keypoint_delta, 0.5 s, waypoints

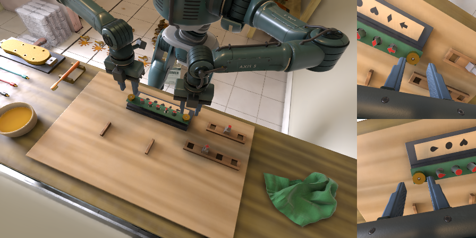R -130 529 450, 0 100 -1, 94 -1 -34, 37. L 79 529 368, 0 100 0, 99 0 -14, 37. Base. Camera 1486, 7 84 53, 100 -8 0

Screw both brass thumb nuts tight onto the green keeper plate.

R471437550499501500499501500 L556437507 B500500500
